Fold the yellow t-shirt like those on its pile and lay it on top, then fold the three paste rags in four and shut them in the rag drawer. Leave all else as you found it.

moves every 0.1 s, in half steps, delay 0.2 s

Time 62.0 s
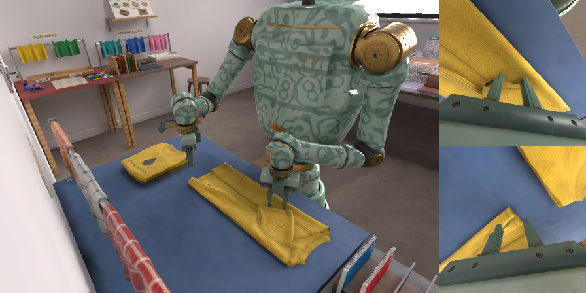C530 R469634453500600500471500596042e484600520 L542652417500600500594500465034e611614430

R494498495500482500500e504504490 L501448508500514500500e476498537
R497498497500490500500 L500466503500508500500e481498525
L500490500
hold
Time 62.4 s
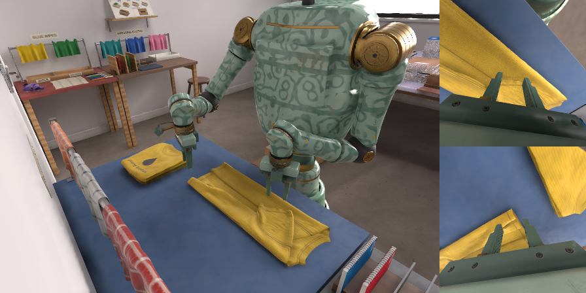C530 R468634452500600500459500591042e484600519 L541643418499600500590501457042e607614437

hold
hold
Le503502484
Le506504466
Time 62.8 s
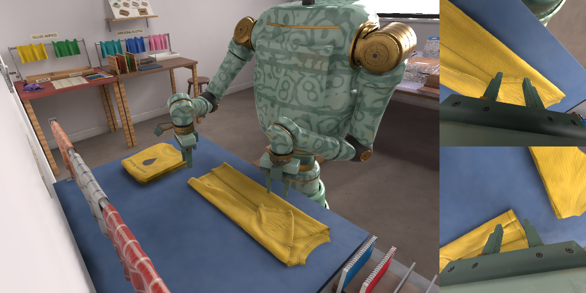C530 R468634452500600500459500591042e484600519 L542643418500600500590500456042e606614437

Le506502468
hold
hold
hold
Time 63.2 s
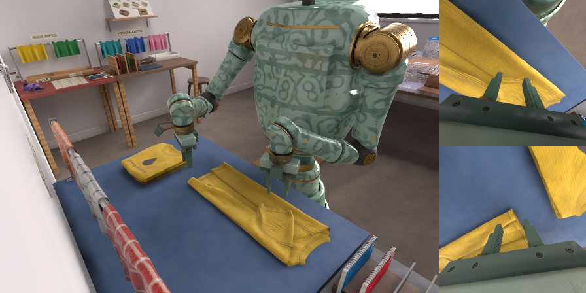C530 R467634452500600500459500591042e484600519 L542643418500600500590500456042e608614431

B499497504
B496491512
B492483521
B489475530
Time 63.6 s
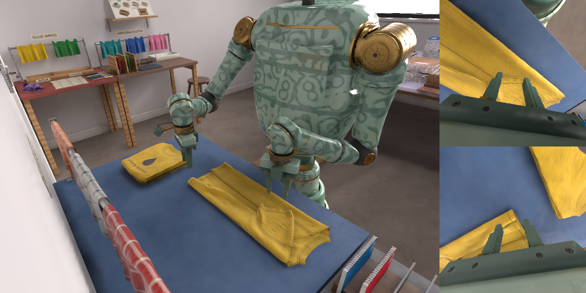C530 R468634452500600500458500591042e483600519 L542643419500600500591500458042e608614434

B487469538
B485464545
R500500500 B484462548
B484460549
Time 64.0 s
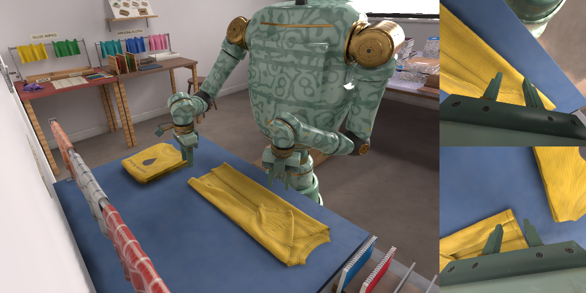C530 R468634454500600500446500584042e475600522 L546643431500600500596500470042e609614452

B484461548
B485463545
B486467540
B489474533
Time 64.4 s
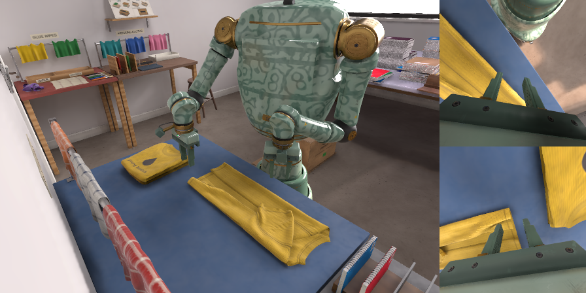C530 R467634456500600500436500577042e465600524 L548643443500600500599500483042e608614474

B492481525
B495489514
hold
hold
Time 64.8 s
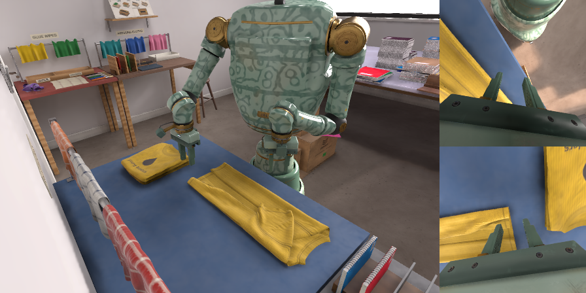C530 R467634456500600500430500572042e459600525 L548643450500600500600500490042e606614486

hold
hold
R503506497500502500500 L475500513500512500500
R507514492 L449504525500526500500
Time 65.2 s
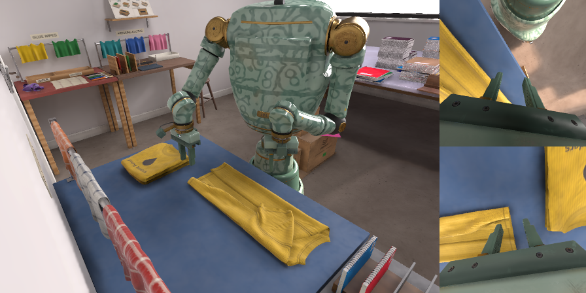C530 R467635456500600500430500572042e459600525 L548643451500600500599500489042e606614486

R509516489500504500500 L442504527500530500500
R508514491 L442504527500530500500e469500475
R508514491500502500500 L441502528500528500500e467498471
R508516491500504500500 L441502528500528500500
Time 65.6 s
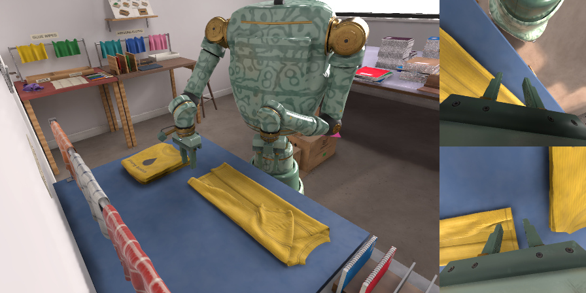C530 R469638454500600501432500573042e463602523 L536644456500600500595500469042e599614482

R508516491499504502500e532514494 L442504527502530501500
R508516491499504502500e535514493 L441504528502530501500
R509516489500504500500 L443502530502530501500
R509514489 L444502528502528501500
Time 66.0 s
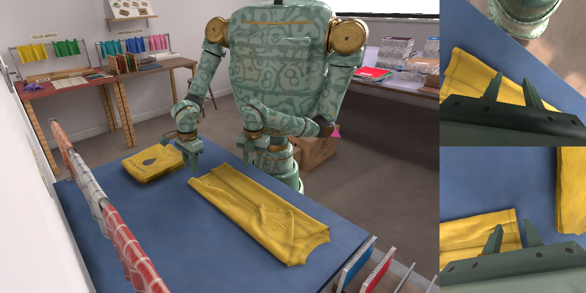C530 R471641452500600500434500575042e469605522 L523645462501600500586499449042e590613476

R508516491500504500500 L439502527499530502500e456484456
R508516491 L439502527499530502500e454480449
R508516491499504502500 L442504527502528501500e452478461
R508514491 L445502526502526501500e451474462
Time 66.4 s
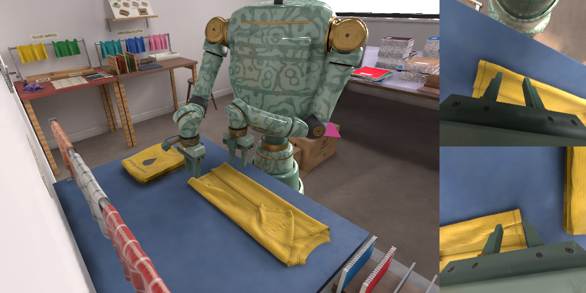C530 R472646449500600500436500577042e473606520 L508646469501600499570499429042e579609468

L467500516502516501500e471482472
L490500505502506501500
hold
hold
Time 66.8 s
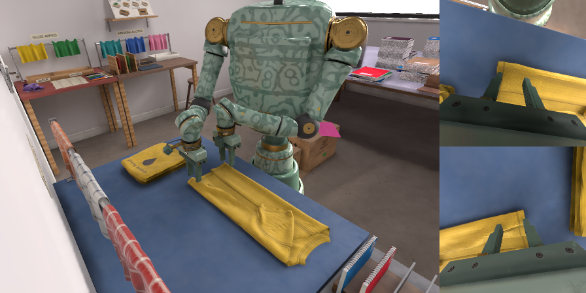C530 R473647448500600500437500578042e475606519 L502647472500600500563499422042e572605463

R501510498 L499508502
R501518498 L496518505
R503520500500502500500 L496522505502500501500
R502520501e526508501 L496522505
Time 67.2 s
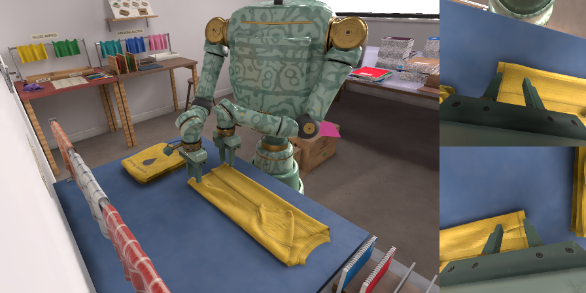C530 R473649448500600500437500578042e477607519 L502649472500600500563500422042e572605463

R502522501e530508499 L497522503
R502520501500500500500e525506498 L497518503
L499510502
R502502501500500500500 L499502502
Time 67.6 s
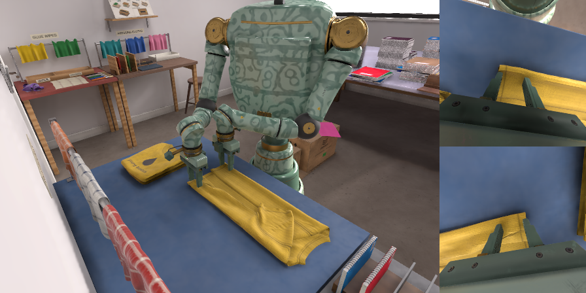C530 R474654448500600500438500578042e482608519 L501654473500600500563500422042e572605462

R500500500
hold
hold
hold
L502500501
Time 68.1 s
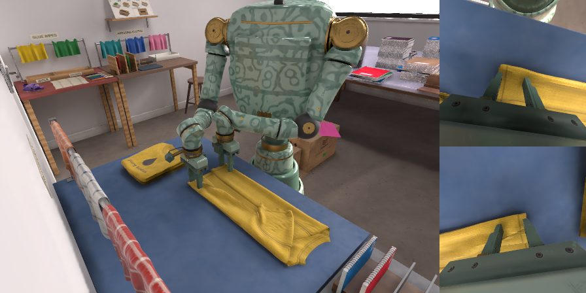C530 R474654448500600500438500578042e483608519 L501654473500600500563500422042e572605462

R500502500 L502502501
R502506501 L500506500
R502506501 L500508500
R500506500 L500506500
R500506500 L500506500
L500506500
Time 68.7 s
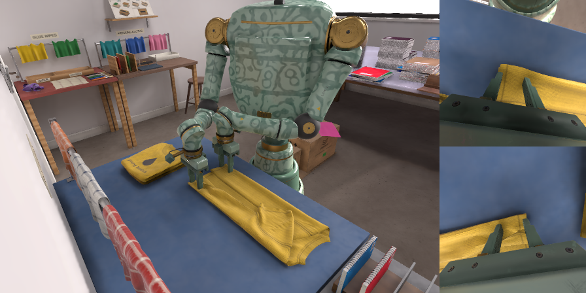C530 R474655448500600500438500578042e483609519 L501656473500600500563500422042e573605462

R502504501 L500506500
R500506500
hold
R502506501
hold
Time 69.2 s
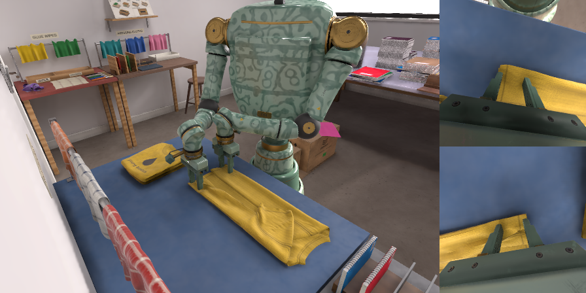C530 R474656448500600500438500578042e484609519 L501656473500600500563501422042e572605462

L500506500
hold
hold
R500506500498500499495 L500506500500500500494
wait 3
R502506501501500498495 L503506500500500500496
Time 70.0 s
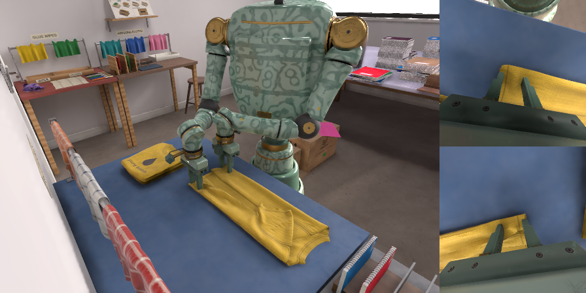C530 R474656448500600500438500578038e484609519 L501656473499600500563501422037e572605462

hold
R502508501500500500500
R502506501
R502506501500500500494 L501506498501500498494
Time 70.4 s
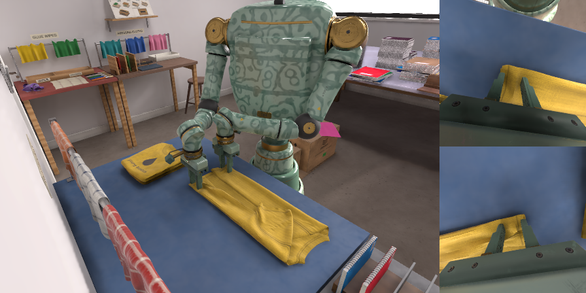C530 R474656448500600500438500578033e484609519 L501656473499600500563501422033e573605462

hold
L501506498498500499500
hold
R500506500498500499495 L501506498500500500495
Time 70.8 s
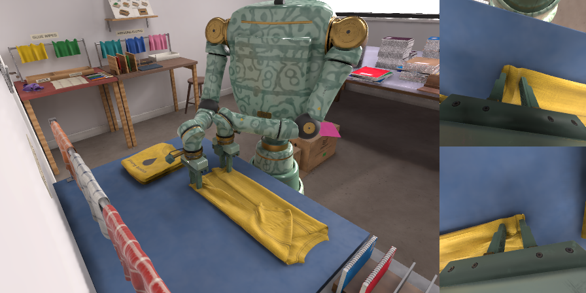C530 R474656448500600500438500578028e484609519 L501656473499600500563501422028e573605462

hold
hold
hold
R502508501501500498494 L502506501498500499494
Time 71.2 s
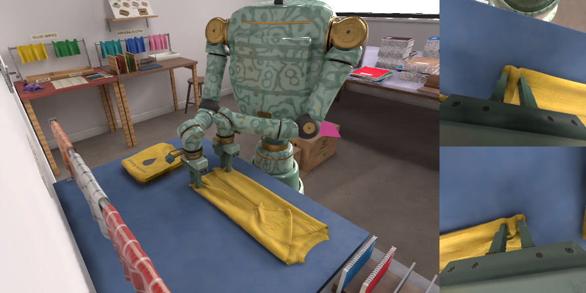C530 R474656448500600500438500578024e484609519 L501656473499600501563501422024e573605462

hold
R502506501500500500500
hold
R502506501500500500493 L503506500501500498493
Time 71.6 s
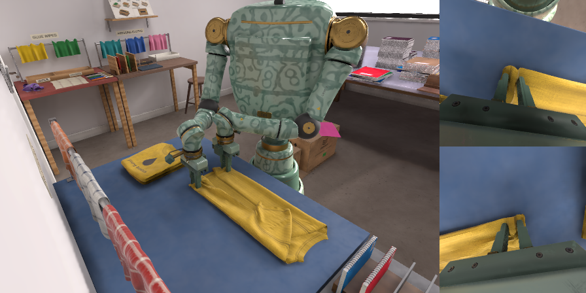C530 R474656448500600500438500578019e484609519 L501656473499600500563500422019e573605462

hold
hold
L501506498500500500500
R502508501500500500494 L501506498500500500493
R502506501500500500494 L503506500500500500493
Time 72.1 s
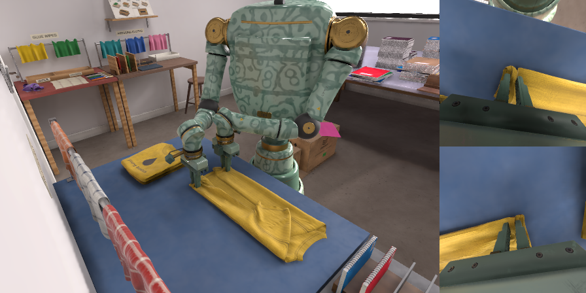C530 R474656448500600500438500578013e484609519 L501656473499600500563501422013e573605462

hold
hold
L502508501
R501508498501500498490 L502506501501500498490
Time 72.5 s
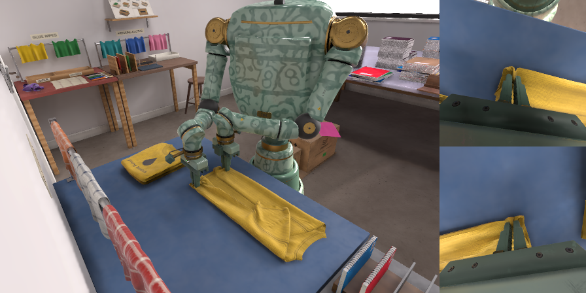C530 R474656448500600500438500578006e484609519 L501656473499600500563501422006e573605462

hold
R502506501
hold
hold
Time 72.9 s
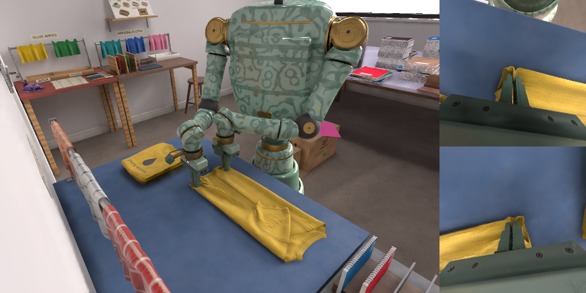C530 R474656448500600501438500578003e484609519 L501656473499600501563501422004e573605462

R503488497498500499500 L504490498498500499500
R505472494497500500500 L507472495
R505462494 L507462492498500499500
R507460492 L508460494
R508460491 L509462492
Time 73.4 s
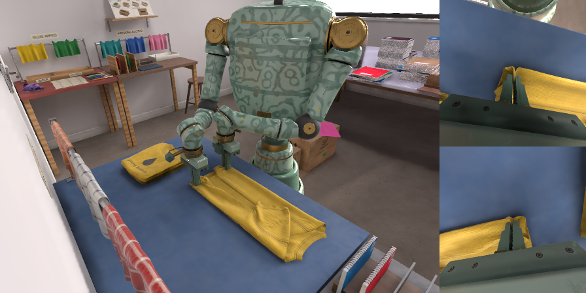C530 R474652447500600499438501578003e482608518 L502652472499600500563500422004e573606463

R508460488 L511462491
R509462487 L512462489
R510462485 L511464488e499496486
R510462485 L512464486e499490467
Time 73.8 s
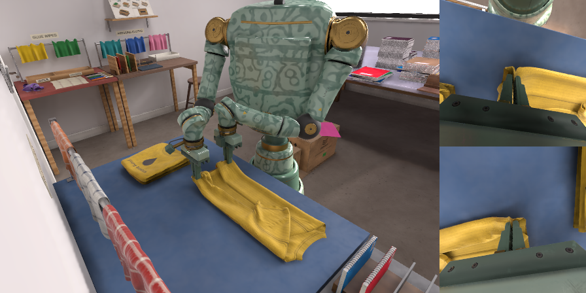C530 R476643445500600499438500578003e478606515 L504643470499600500563500422004e574606464

R512466484 L513466485e500486457
R512466484 L515466486e499482446
R513468482 L515466486e500476436
R514468481 L517468483e501468432
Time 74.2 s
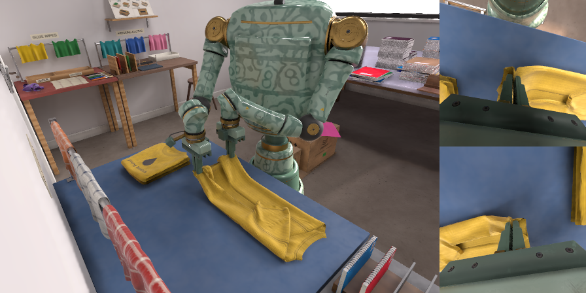C530 R478635441500600499438500578003e474602510 L507636467499600499563500422004e574604454

R516468479 L517470480e502462430
R517468480 L517468480e502458433
R517468480 L517468480501500498500e504458437
R517470478 L518470479e506458441
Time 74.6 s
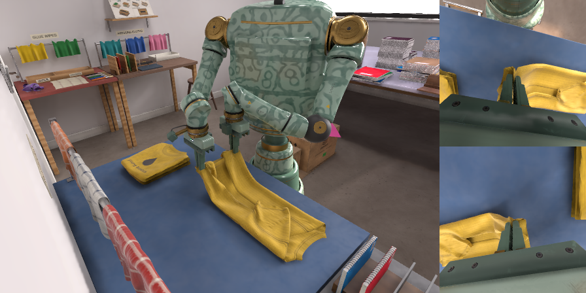C530 R482628437500600500438500578003e472598504 L510628463499600499563499422004e575596439

R518470476 L520472477e509456444
R521470476 L521472476e512454447
R520474477 L520474477e512458455
R512484486 L512484486e507474474
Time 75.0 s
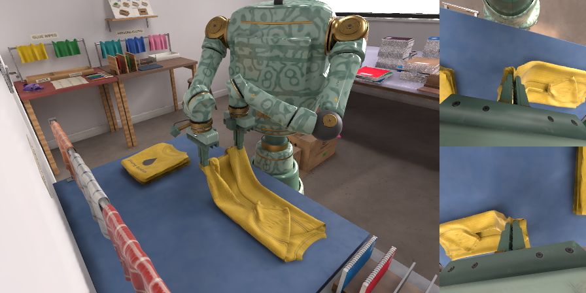C530 R485621432500600500437500578003e471593497 L514622458500600499562499422004e577586427

R504494495
R500500500498500499500
hold
hold
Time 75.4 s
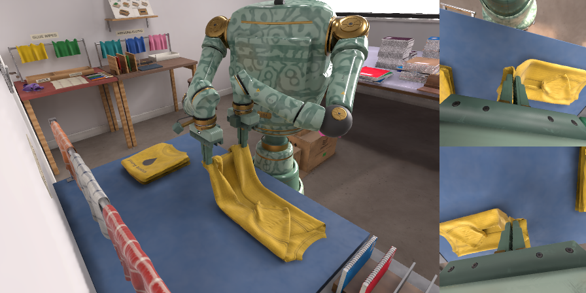C530 R487619429500600500438501578003e472591495 L516619455500600500562499422004e578583424

hold
hold
hold
B503507500
B507520500
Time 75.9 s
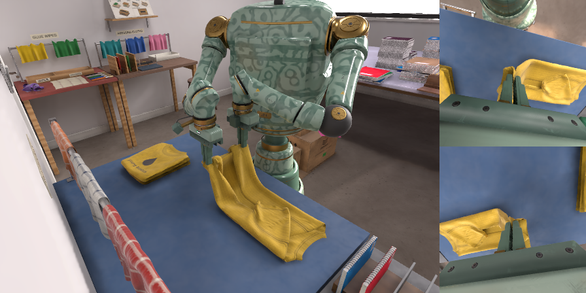C530 R487619429500600499437501578003e472591495 L516619455500600500562499422004e578583424

B512532500
B516542500
B518550500
B520554500
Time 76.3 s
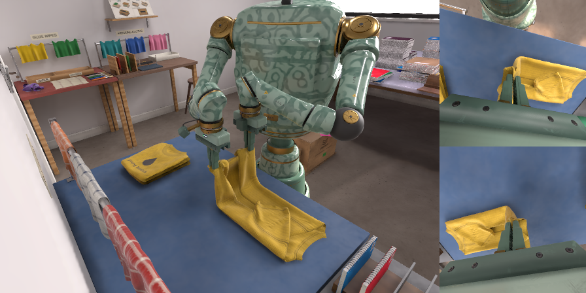C530 R496619418500600499437501578003e481591484 L525619444500600499562499422004e587583413

B520553500
B518548500
B515540500
B511529500
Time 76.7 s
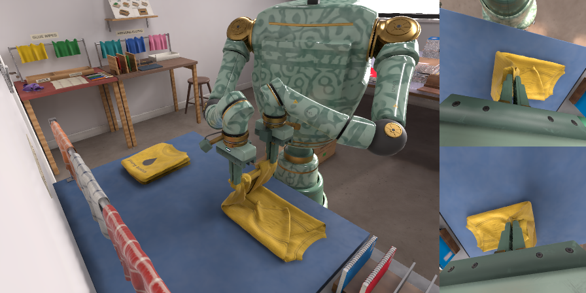C530 R513619397500600500437500578003e496591465 L542619423500600500562500422004e603583394

B506517500
hold
R498498506
hold
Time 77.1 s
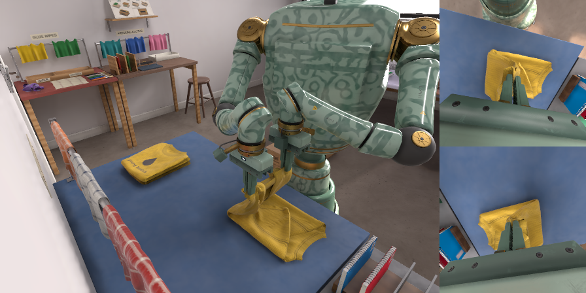C530 R518619392500600500437500578003e502591458 L546619418500600500562500422004e608583387

hold
hold
hold
hold
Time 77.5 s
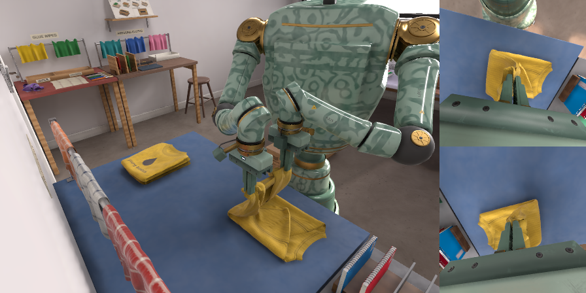C530 R517619392500600499437501578003e502591458 L546619418500600500562500422004e608583387

hold
hold
hold
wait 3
R500506500 L502506501e494466471
